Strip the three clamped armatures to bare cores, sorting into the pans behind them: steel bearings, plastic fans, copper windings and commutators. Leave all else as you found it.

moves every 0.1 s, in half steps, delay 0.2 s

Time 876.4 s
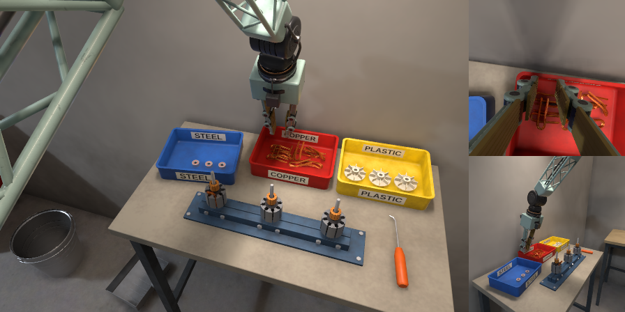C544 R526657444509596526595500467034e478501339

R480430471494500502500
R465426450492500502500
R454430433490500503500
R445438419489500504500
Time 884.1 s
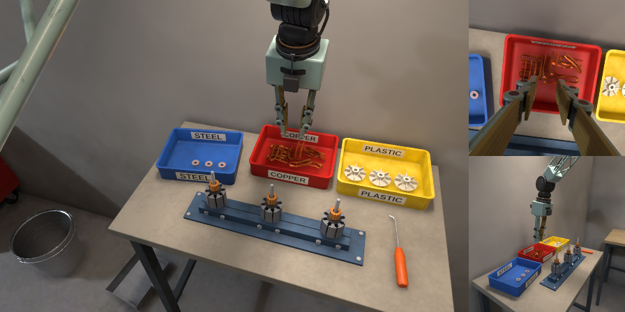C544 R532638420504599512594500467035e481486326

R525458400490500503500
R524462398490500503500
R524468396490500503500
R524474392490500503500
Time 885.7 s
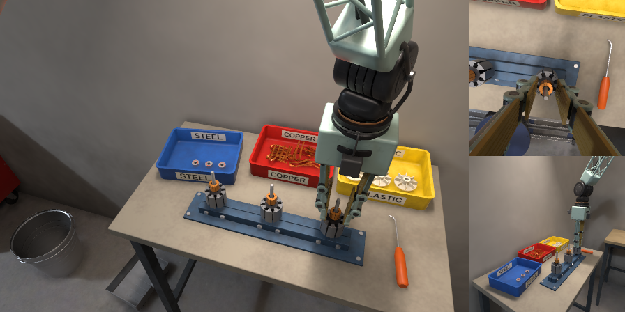C544 R547646359500600500594500467035e496472302

hold
R500500500500500500465
hold
R500500500
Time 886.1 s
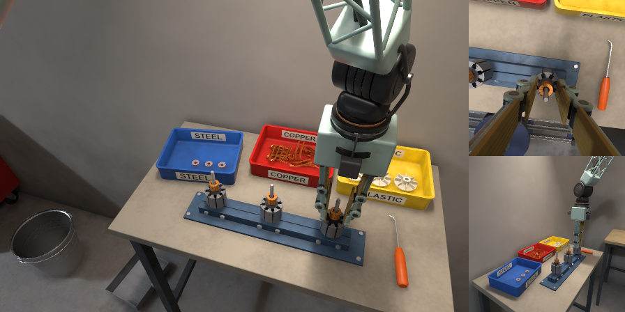C544 R547647359500600500594500467035e496472302

hold
hold
hold
R502494499
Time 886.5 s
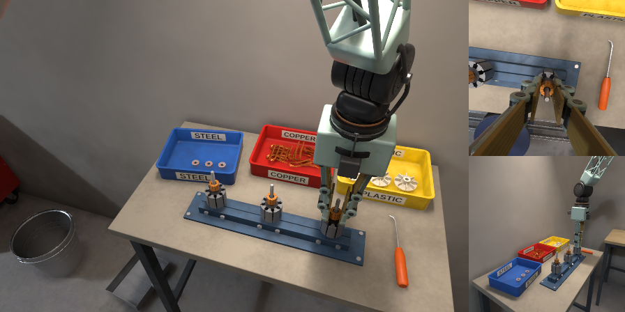C544 R546646359500600500594500467021e496471302

R502482499
R502460499
R502434499
R502426499
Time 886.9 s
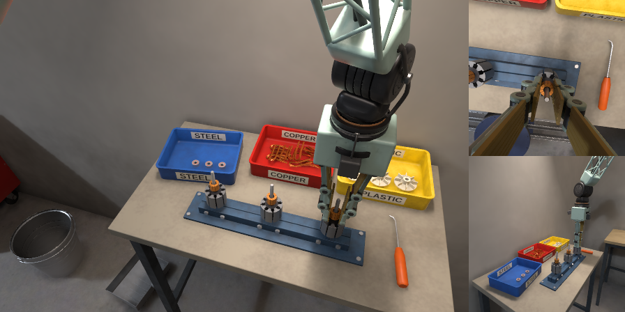C544 R546646359500600500594500467021e496471301

R502422499
R502434512
R497452537
R493484565
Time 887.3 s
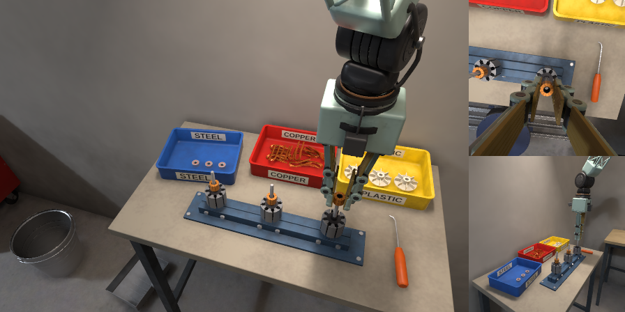C544 R547632359501600501594499467021e491463296

R490504589
R490520600
R489532604
R490542602
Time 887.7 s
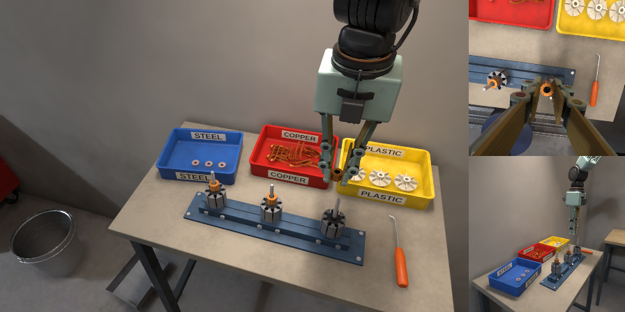C544 R546625371500600499594500467021e489465301

R490550595
R490560589
R492572580
R495582569
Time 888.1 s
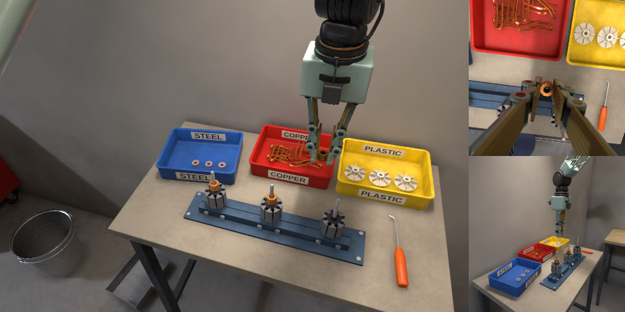C544 R543633392500600498594500467021e489479315

R496594554
R496598535
R497598518
R499584504
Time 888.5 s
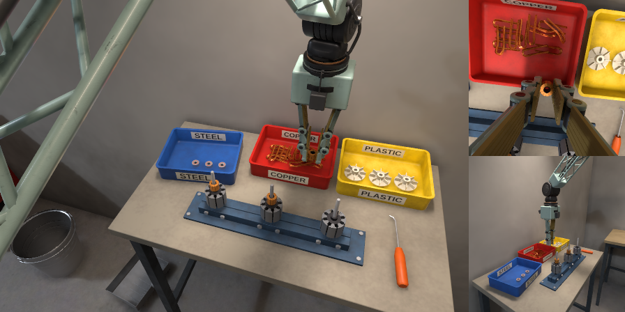C544 R542649406500600498594500467021e491496328

R500560500
R499538498
hold
hold
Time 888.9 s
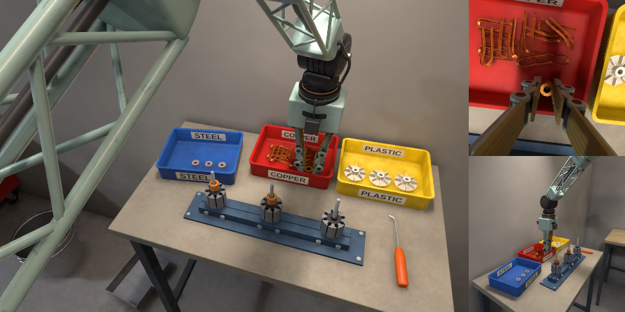C544 R542667409500600499594500467021e493506333

hold
hold
R500500500500500500514
hold
hold
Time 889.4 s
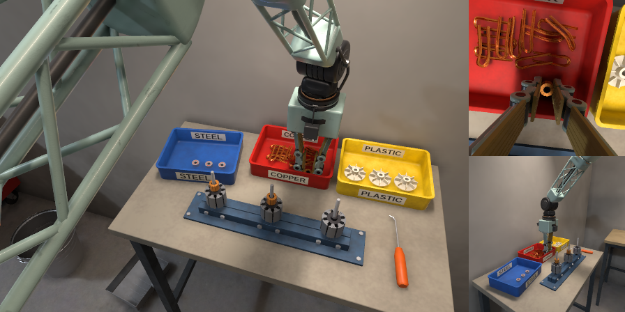C544 R542669409500600500594500467021e493507333

hold
R500500500
R500482500
R500458500
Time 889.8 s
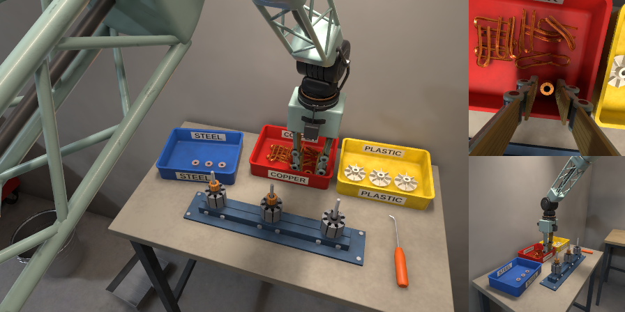C544 R542668409500600500594500467035e493507333

R496426495
R490406488
R478400471
R470404457
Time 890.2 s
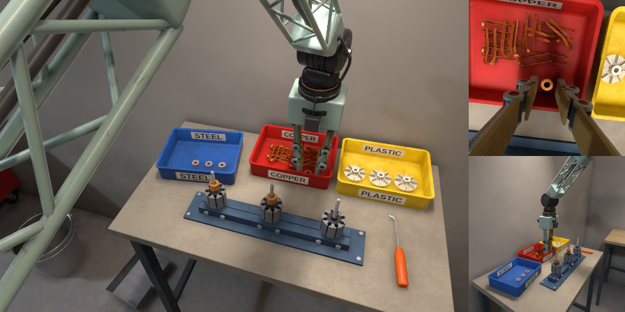C544 R542660408501600501594500467035e492501331

R462412445
R455418439497500503500
R449428430
R445438425
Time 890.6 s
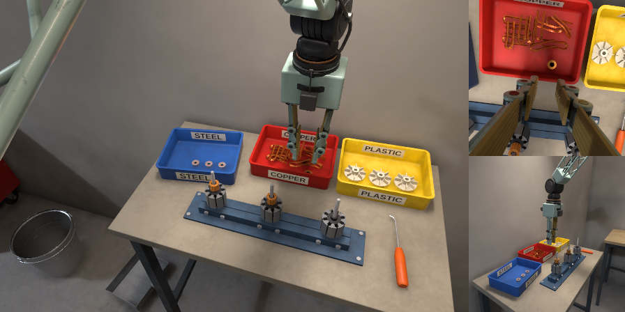C544 R536640400501600502594499467035e485482321

R439454419
R437472415
R444510423
R452546434
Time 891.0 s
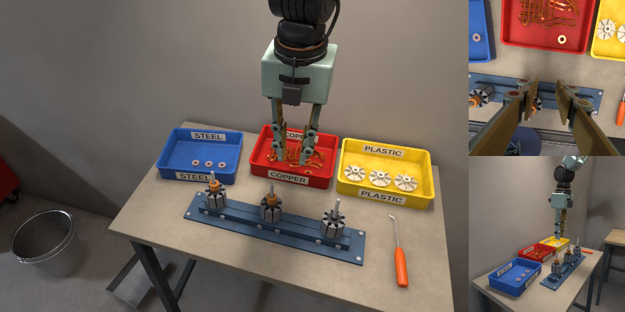C544 R524627385501600502594500467035e476464308

R467578456
R482590476
R495578491
R499552498
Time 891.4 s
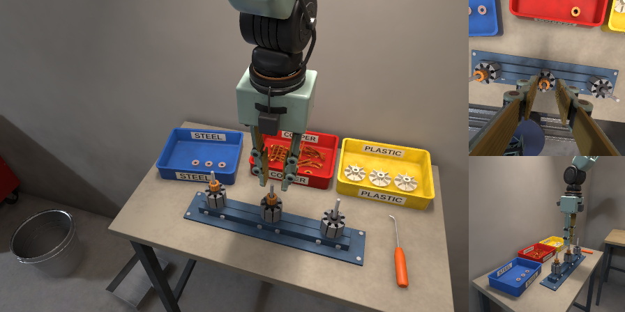C544 R514634372501600501594500467035e473460305

R499524498
hold
hold
hold
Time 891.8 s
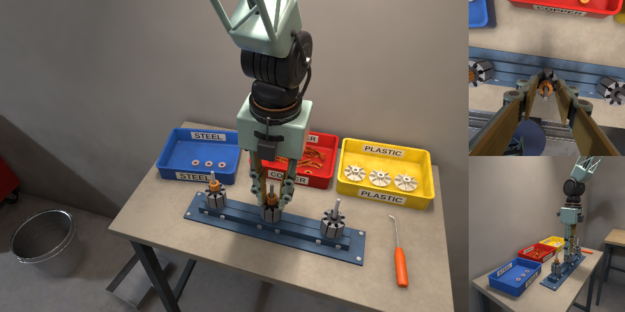C544 R514646370500600500594500467035e477467311

hold
hold
R500500500500500500465
hold
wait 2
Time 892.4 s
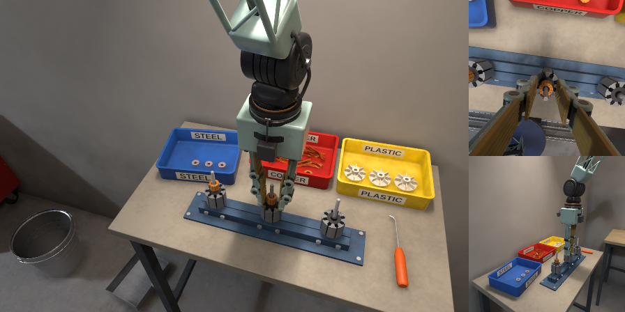C544 R514646370500600500594500467035e477467311

hold
hold
R502494499
R502480499
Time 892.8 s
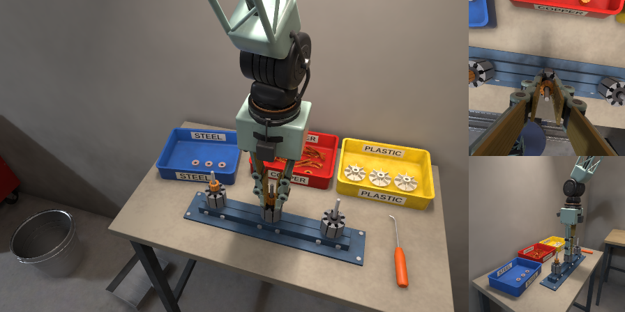C544 R513646370500600500594500467021e477467311

R502454499
R502424499
R502416499
R503416501
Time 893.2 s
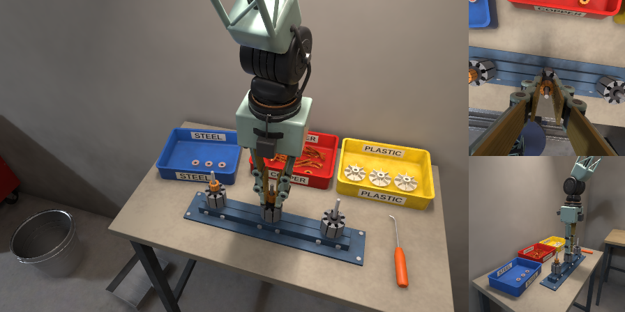C544 R513642370500600500594500467021e476464309

R507432515
R517462539
R527498565
R536526587
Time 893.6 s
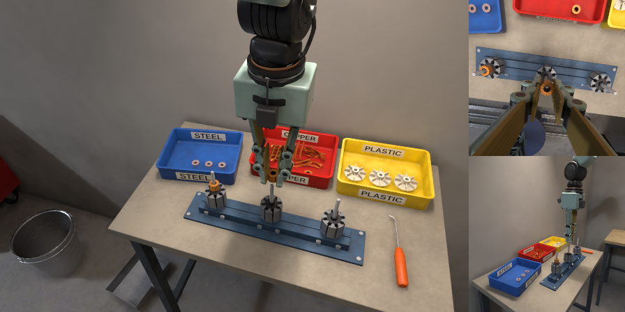C544 R514626371500600501594500467021e471456301

R539542597
R538556599
R536566594
R534572588
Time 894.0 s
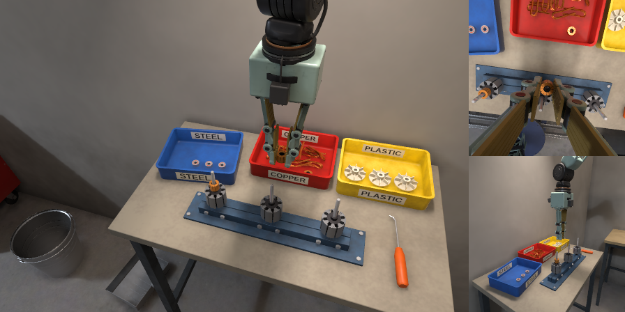C544 R521628387499600498594500467021e476467312

R530580581
R526592569505498496500
R521600552
R512604530
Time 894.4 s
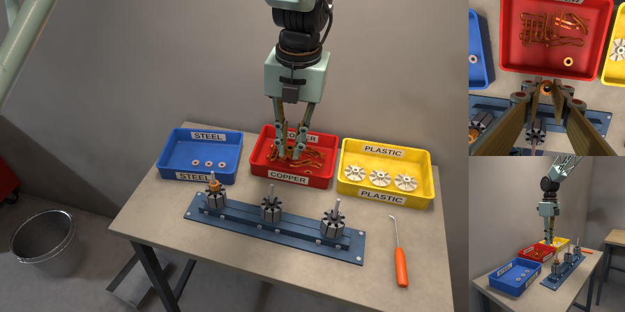C544 R528643405499600497594501467021e482487326

R504594513
R501570504506500498500
R500542500
hold
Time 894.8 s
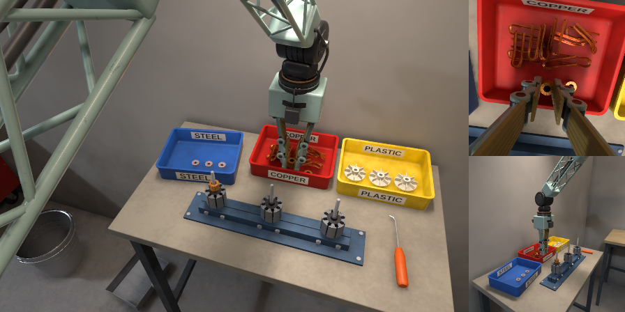C544 R531663413499600498595500468021e486503335

hold
hold
hold
R500502500500500500514
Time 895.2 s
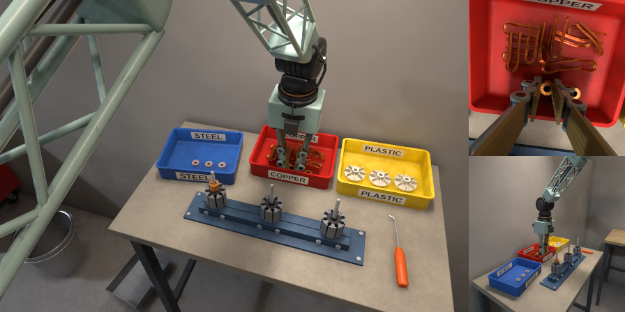C544 R531668413500600500595500468021e487505336

hold
hold
hold
hold
hold
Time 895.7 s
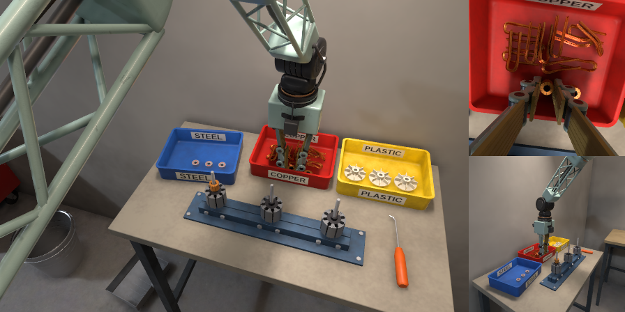C544 R531668413500600500595500468029e487505336

R500492500
R500470500
R495440497
R489414493
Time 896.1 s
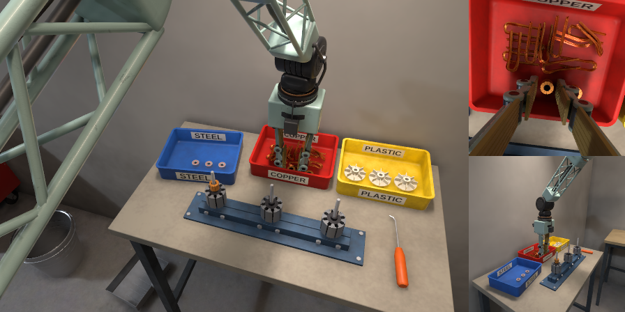C544 R531667413500600500595500468035e487505336

R477402486
R459402475
R442410464
R432418459
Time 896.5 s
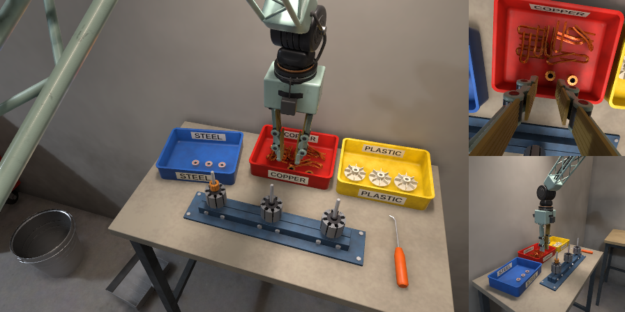C544 R527650411500600501595500468035e483493331

R425424457
R422432453
R417440451
R412448446
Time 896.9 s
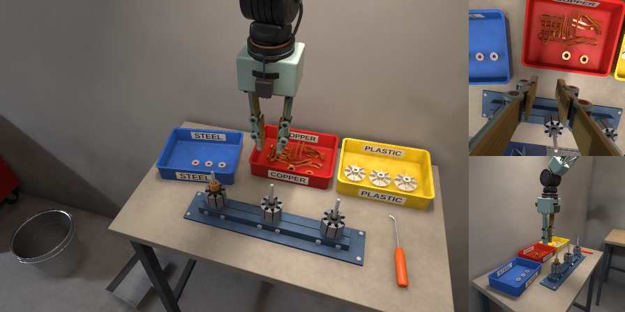C544 R513633402501600502595499468035e472474321

R409462445
R407482444
R412512446495502504500
R425548455
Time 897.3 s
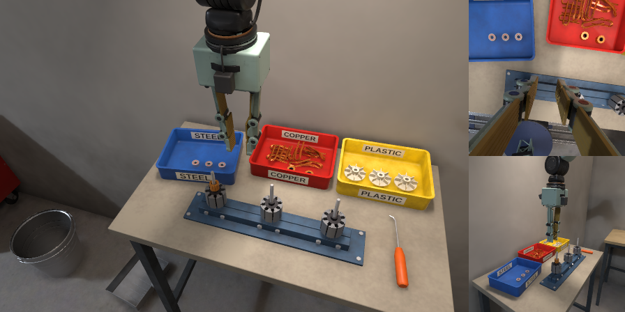C544 R495623391502600502595499468035e460459311

R448580468
R474598485
R490590495
R499566498
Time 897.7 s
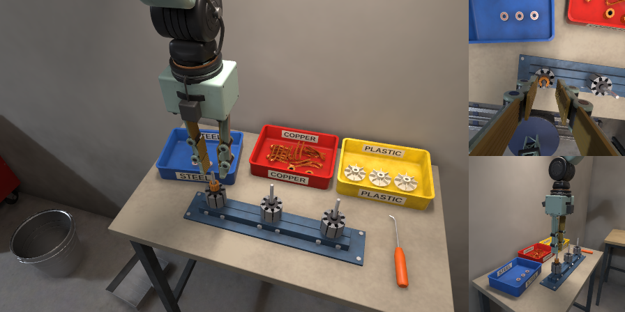C544 R482631383501600501594499467035e454457311

R499536498
R500514500
R500504500
hold
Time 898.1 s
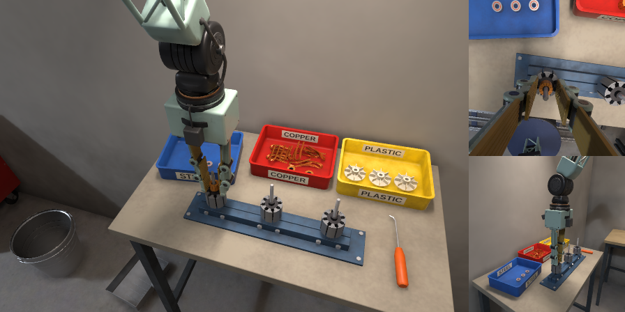C544 R481646382500600499594500467035e456465319

hold
R500500500502500499465
hold
R500500500500500500500
hold
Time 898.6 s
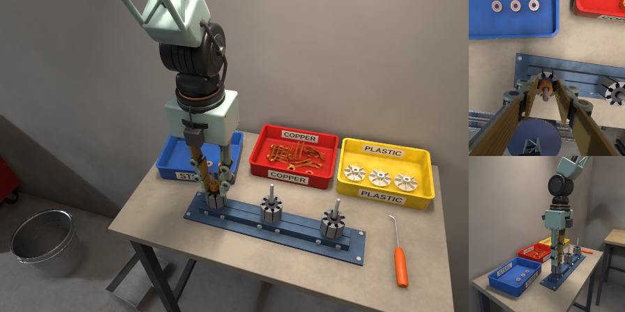C544 R481646382500600500594500467035e457465319

R502498499
hold
R502492499
R502480499
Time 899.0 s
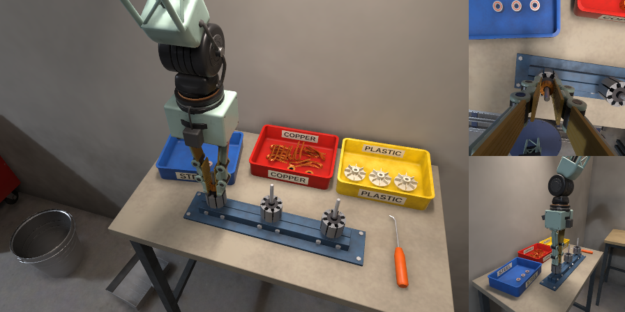C544 R480646382500600500594500467020e456465319

R502458499
R502434499
R502426499
R502424499
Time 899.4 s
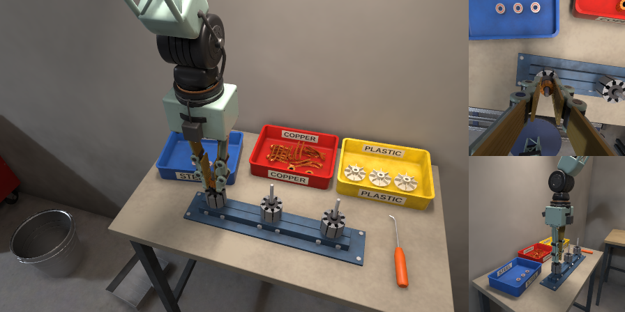C544 R480641382500600500594500467021e456463317

R509436508
R523462520
R541494537
R559518555
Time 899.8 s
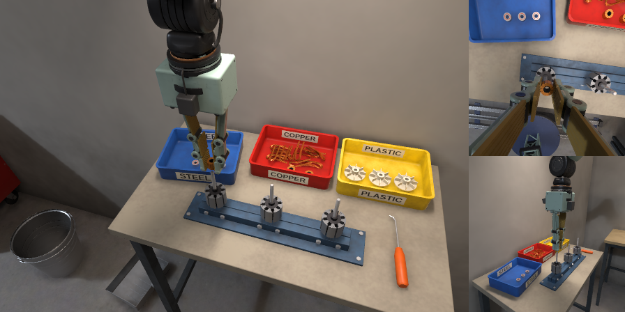C544 R482627383500600501594500467021e453455309

R569534566
R574542567
R572548563
R571552564505498496500
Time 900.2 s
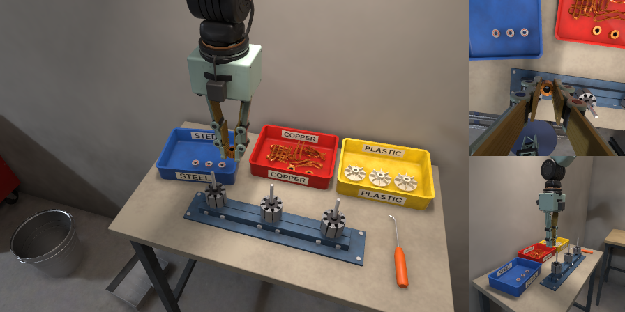C544 R492629393499600498594501467021e460463315

R568558562
R565562559
R559570555
R554580550
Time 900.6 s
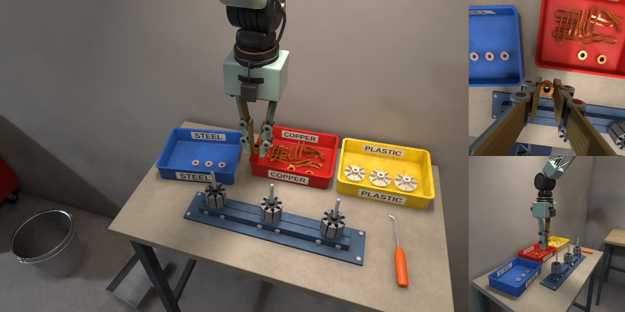C544 R508641407499600498595501468021e470479326

R541586537
R523586520
R507576508
R501558502
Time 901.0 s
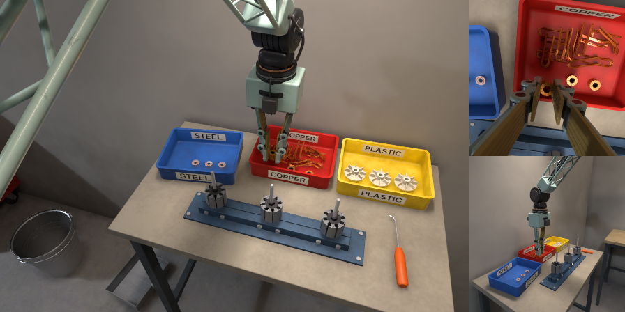C544 R518658416499600498595501468021e478496336

R498536501
hold
hold
hold
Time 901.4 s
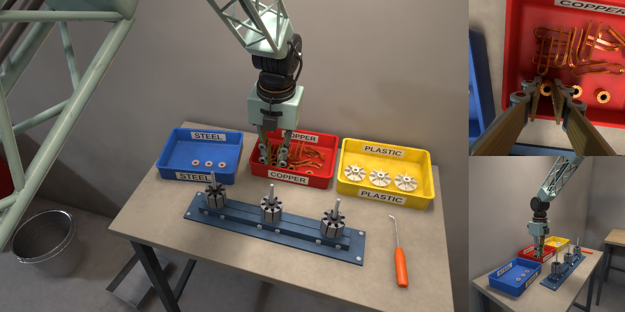C544 R519669417500600500595500468021e480504339

hold
R500502500500500500512
hold
hold
hold
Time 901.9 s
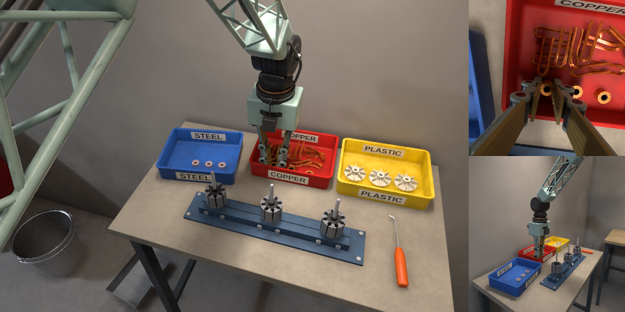C544 R519669417500600500595500468021e480504339

hold
hold
R500492500
R500472500
R500444500
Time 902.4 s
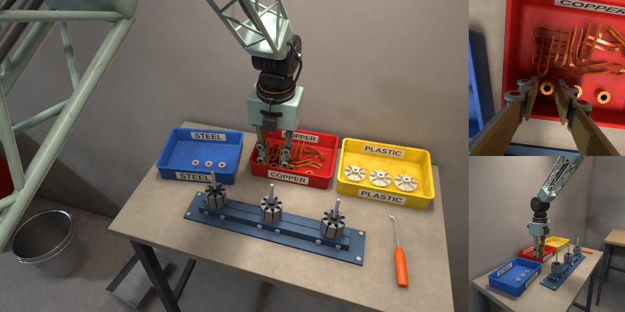C544 R519668417500600500595500468033e480504339

R500418500
R499400498
R499394498
R499392496
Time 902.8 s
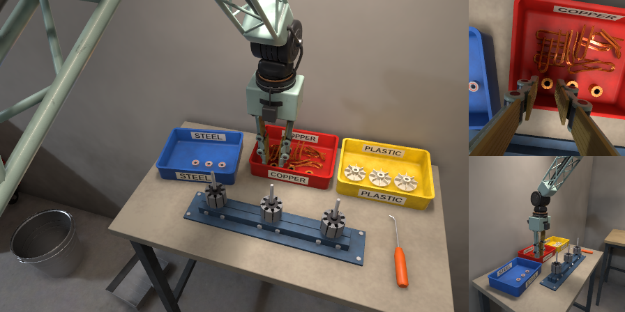C544 R519658417501600501595500468033e478497336

R498394492
R495396483
R488404468
R485422461
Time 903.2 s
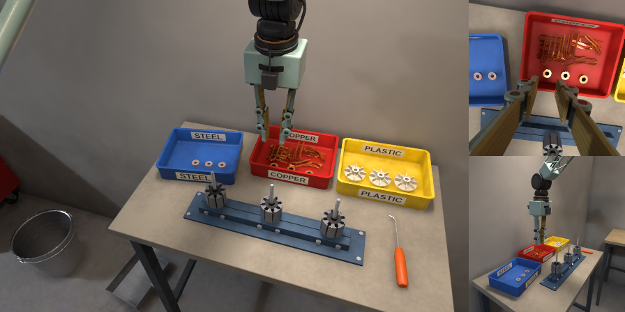C544 R518636416501600501595500468033e474484328

R487444464
R492470475
R496490489
hold
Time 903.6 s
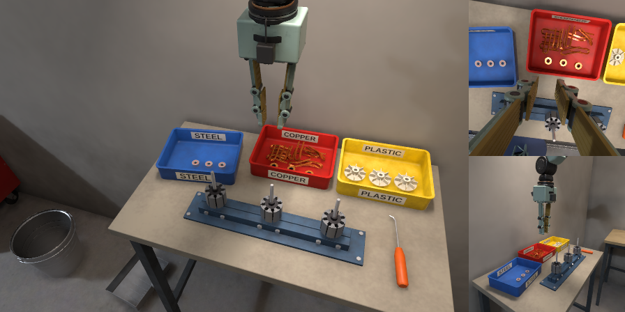C544 R516619409501600502595500468033e470471319

hold
hold
hold
hold
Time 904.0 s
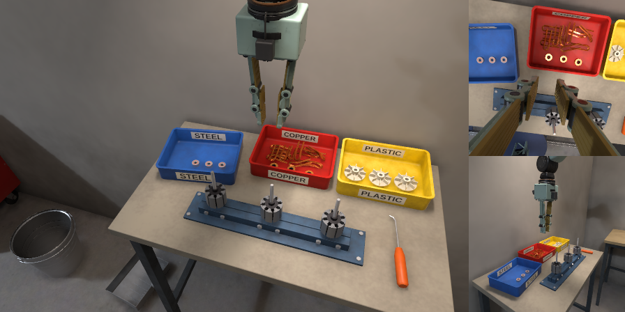C544 R515617407500600501595500468033e470470318

hold
hold
hold
hold
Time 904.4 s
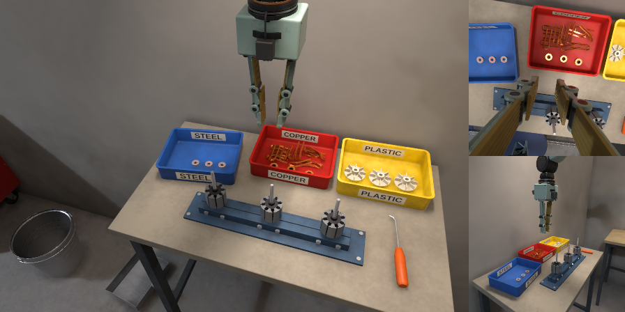C544 R515617407500600500595500468033e470470318

hold
hold
hold
hold
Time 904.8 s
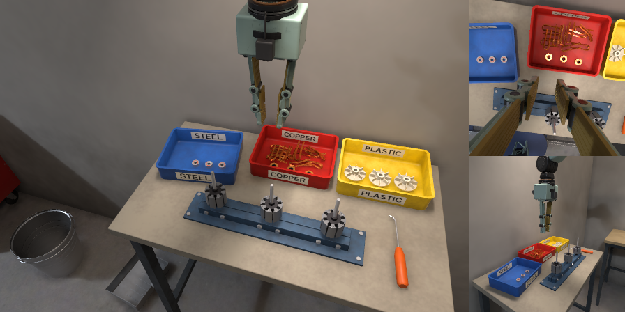C544 R515617407500600500595500468033e470470318

done
